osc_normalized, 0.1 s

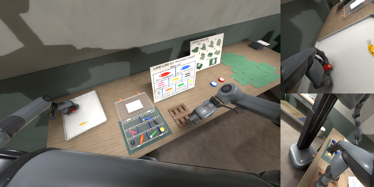R 377 -299 155, -6 5 -100, -50 86 7, 96, tips 17 -13 122, 29 105 124, 6 107 125, -13 40 66. L 418 560 11, 0 -1 -100, -90 44 0, 7, tips 17 -29 107, 25 -60 109, 6 -44 65, -13 -42 58. Base. Head 6 54. Camera 123 8 729, 58 6 -81, 10 -99 0

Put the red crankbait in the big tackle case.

[0.000, 0.000, 0.000, 0.000, 0.000, 0.000, -1.00, 0.000, 0.000, 0.000, 0.000, 0.000, 0.000, 0.000, 0.000, 0.000, 0.000, 0.000, 0.000, 0.000, 0.001, 0.097, -0.002, 0.021, 0.035, 0.91, -0.004, 0.008, 0.006, 0.000, 0.000, 0.000, 0.000, 0.000, 0.010, 0.000, 0.000, 0.000, 0.000, 0.000, 0.000, 0.000, 0.000]
